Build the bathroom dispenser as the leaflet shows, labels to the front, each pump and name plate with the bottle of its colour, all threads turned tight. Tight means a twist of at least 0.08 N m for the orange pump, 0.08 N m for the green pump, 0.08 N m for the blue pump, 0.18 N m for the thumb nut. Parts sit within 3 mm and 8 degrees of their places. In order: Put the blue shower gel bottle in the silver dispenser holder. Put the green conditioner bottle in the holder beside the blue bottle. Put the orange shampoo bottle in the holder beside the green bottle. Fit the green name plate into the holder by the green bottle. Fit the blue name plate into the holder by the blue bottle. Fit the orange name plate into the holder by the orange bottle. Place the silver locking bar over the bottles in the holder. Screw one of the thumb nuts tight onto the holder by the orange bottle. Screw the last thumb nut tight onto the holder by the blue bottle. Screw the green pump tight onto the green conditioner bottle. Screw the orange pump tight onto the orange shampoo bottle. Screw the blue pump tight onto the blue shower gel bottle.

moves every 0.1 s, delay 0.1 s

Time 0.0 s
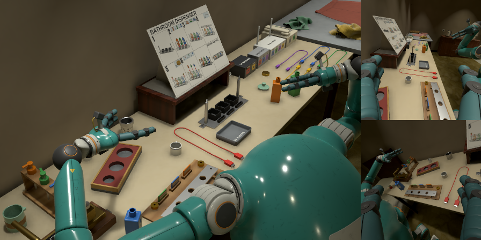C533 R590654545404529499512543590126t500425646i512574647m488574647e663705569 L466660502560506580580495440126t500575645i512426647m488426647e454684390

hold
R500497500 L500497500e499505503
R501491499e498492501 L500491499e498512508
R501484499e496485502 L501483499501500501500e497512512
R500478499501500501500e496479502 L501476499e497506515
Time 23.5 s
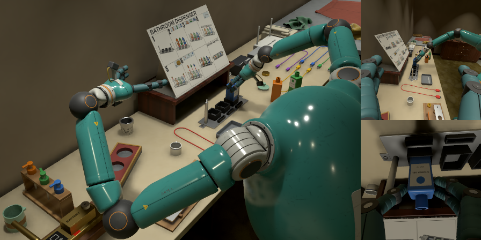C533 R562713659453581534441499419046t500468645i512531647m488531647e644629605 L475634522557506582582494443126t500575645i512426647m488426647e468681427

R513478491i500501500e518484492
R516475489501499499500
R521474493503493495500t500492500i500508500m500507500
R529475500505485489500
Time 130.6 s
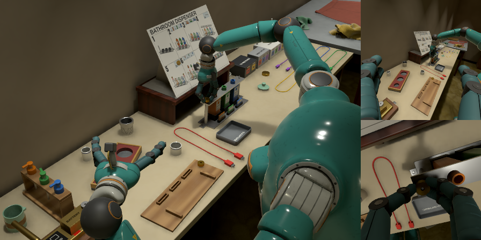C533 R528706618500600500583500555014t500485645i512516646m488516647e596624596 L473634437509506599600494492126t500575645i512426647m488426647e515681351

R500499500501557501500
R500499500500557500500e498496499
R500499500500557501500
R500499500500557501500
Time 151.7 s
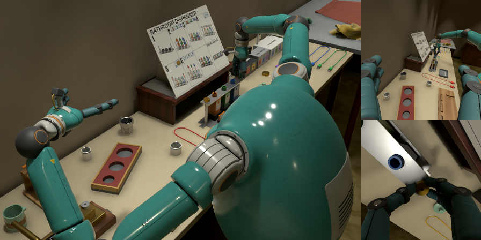C533 R568706673500600500474500597014t500484644i512514646m488516646e609629612 L440634489533506594594494467126t500575645i512426647m488426647e459681396

R499500500501553500500
R499500500501558500500
R499500500501558501500
R499500500501558501500e498496501
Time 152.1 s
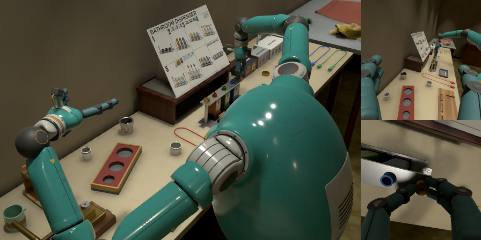C533 R567706673500600500541500591014t500484644i512514646m488516646e608629613 L440634489533506594594494467126t500575645i512426647m488426647e459681396

R500500500501558501500
R500500500500559501500t500518492i500486494m500485494
R500500500500559501500t500520490i500484493m500483493
R500500500501558500500t500523488i500483492m500481492
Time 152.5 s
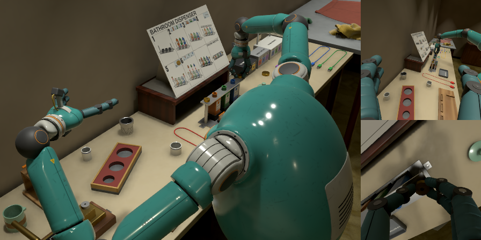C533 R567706673500600500596500527014t500484644i512514646m488516646e607628613 L440634489533506594594494467126t500575645i512426647m488426647e459681396

R500499500501558500500
R500499500501558501500t500522489e497497500 Le499500500
R500499500501559501500
R500499500501559501500
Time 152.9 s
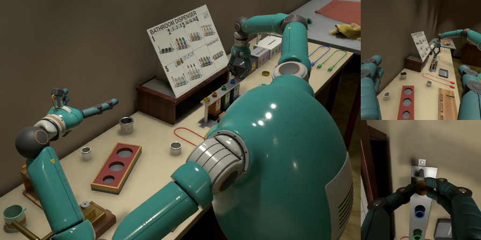C533 R567706674500600500583500444014t500484644i512514646m488516646e607627613 L440634490533506594594494467126t500575645i512426647m488426647e459681396

R500499500500558501500
R500500500500558501500
R500500500501558500500
R500499499501558500500e499495500
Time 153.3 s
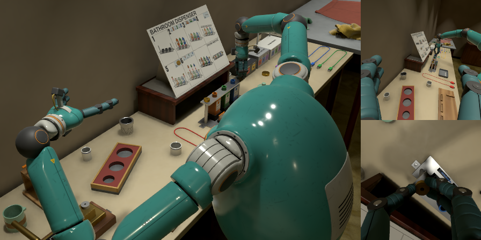C533 R568706674500600499509500400014t500484644i512514646m488516646e606627613 L440633489533506594594495467126t500575645i512426647m488426647e459681396

R500499499501559501500
R499500500501559501500
R499499499501558500500
R499499500501558500500
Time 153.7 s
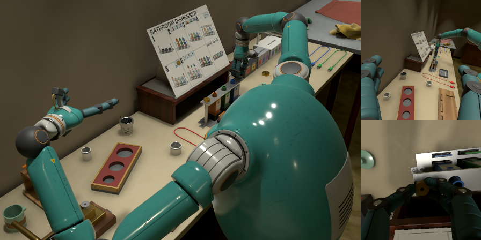C533 R568706673500600500429500429014t500484644i512514646m488516646e606626612 L440634489533506594594495467126t500575645i512426647m488426647e460681396

R499500500501558501500e498496499 Le499500500
R499499500501558501500
R499499500501559500500
R499499500501559500500
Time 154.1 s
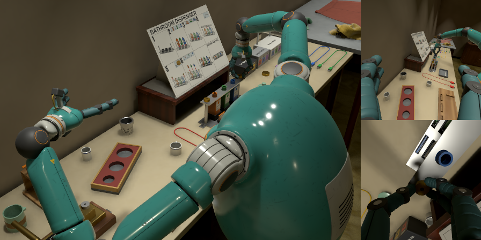C533 R568706673500600500400500508014t500484644i512514646m488516646e606625612 L440634489533506594594494467126t500575645i512426647m488426647e459681396

R499499500501545500500
R499499500501522500500
R500499501500506500500
R500499501
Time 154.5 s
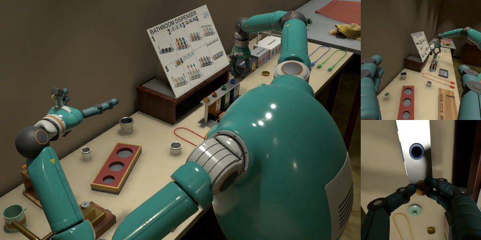C533 R568706673500600500424500565014t500484644i512514646m488516646e606624612 L440633489533506594594495467126t500575645i512426647m488426647e459681396

hold
Rt500512495i500492497m500490497
Rt500501500i500499500m500499500
Rt500499500i500501500m500501500
R500500500t500498500i500503500m500503500
Rt500497499i500504499m500504499
Rt500496500i500507500m500505500
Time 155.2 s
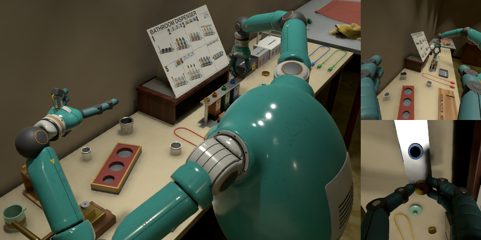C533 R568706673500600500425500566019t500481645i512516646m488518646e605624612 L440634489533506594594495467126t500575645i512426647m488426647e459681396

Rt500495500
Rt500497501
R500500500500487500500
R500500501500464500500m500501501
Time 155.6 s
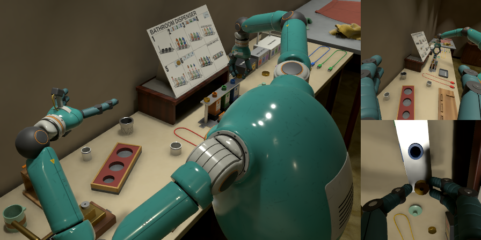C533 R568706673500600500425500566029t500476645i512522646m488522646e605624612 L440634489533506594594494467126t500575645i512426647m488426647e459681396

R501500501499448500500t500499500
R501500501499442499500e499501499
R501500501499441499500
R499500501499442500500
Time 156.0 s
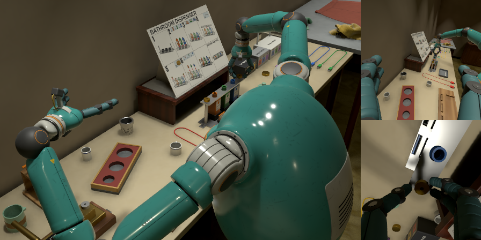C533 R568706673500600500400500504030t500475645i512523646m488523647e606625612 L440634489533506594594494467126t500575645i512426647m488426647e459681396

R500500501499442500500
R500500501500442499500
R499500501500442499500e500501500
R499500500499442499500
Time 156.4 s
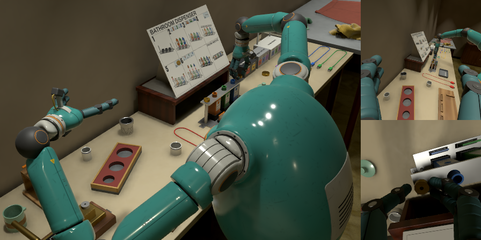C533 R568706674500600500433500426031t500475645i512523646m488523647e606626612 L440633489533506594594495467126t500575645i512426647m488426647e459681396

R499500500499441499500
R499500500499441500500
R499500500499442500500e501499501
R499500500499442499500
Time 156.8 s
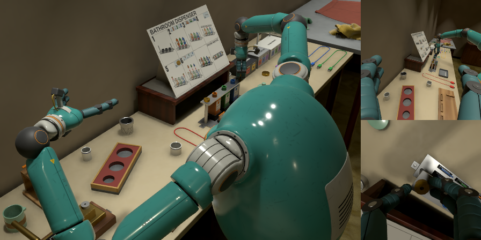C533 R567706674500600500515500401031t500475645i512523646m488523647e606627613 L440634489533506594594494467126t500575645i512426647m488426647e459681396

R499500499500442499500
R500500499499442500500
R500500499499442500500
R499500499499441499500
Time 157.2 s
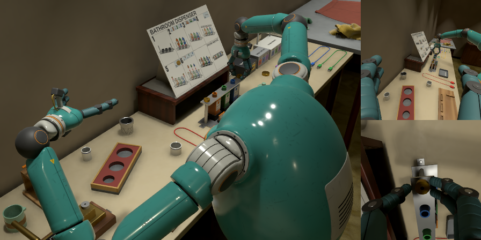C533 R567706673500600500585500447031t500475645i512523646m488523647e607628613 L440634489533506594594494467126t500575645i512426647m488426647e459681396

R500500499499441499500e501499501
R500500499499442500500
R500500499499442500500
R501500499499442500500
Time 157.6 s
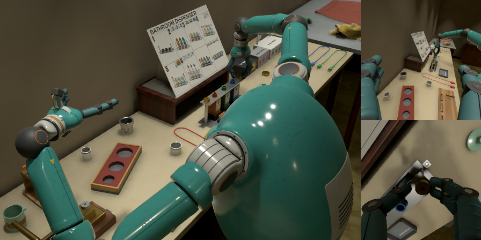C533 R567706673500600500595500532031t500475645i512523646m488523647e607628613 L440634489533506594594494467126t500575645i512426647m488426647e459681396

R501500500499442500500
R501500500500442499500e502499500
R501500500500441499500
R501500500499441500500
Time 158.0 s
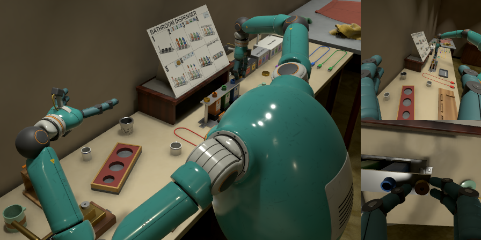C533 R568706673500600500537500593031t500475645i512523646m488523647e608629613 L440633489533506594594495467126t500575645i512426647m488426647e459681396

R501501500499455500500t500508500i500493500m500494499
R500500500500478500500t500511500i500490500
Rt500507500
Rt500499500i500496500m500496500
